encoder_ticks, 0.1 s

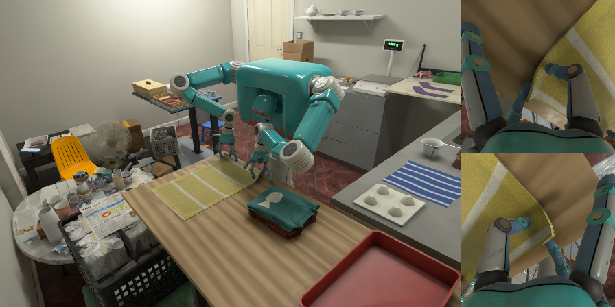R joints 85 35 -124 142 36 -69 -41, 232 -178 30, 21 0 -98, -98 0 -21, 30, tips 0 -22 124, 90 0 113, 0 21 123, -89 0 114. L joints 56 26 -90 130 -139 97 115, 244 81 28, 23 1 -97, 97 0 23, 29, tips 0 22 123, 89 0 114, 0 -20 123, -90 0 113. Torso joints 564. Base. Camera 1027 943 760, -53 -71 -46, -78 62 -7
3018,2451,633,3663,2455,1262,1586,30,0,-22,124,90,0,113,0,21,123,-89,0,114,2689,2344,1022,3523,463,3153,3354,29,0,22,123,89,0,114,0,-20,123,-90,0,113,564,0,0,2048

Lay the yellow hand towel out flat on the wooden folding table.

3021,2453,634,3665,2465,1270,1582,59,0,-35,122,96,0,109,0,36,123,-96,0,108,2687,2342,1024,3527,467,3157,3357,59,0,35,122,96,0,108,0,-36,123,-96,0,109,564,0,0,2048
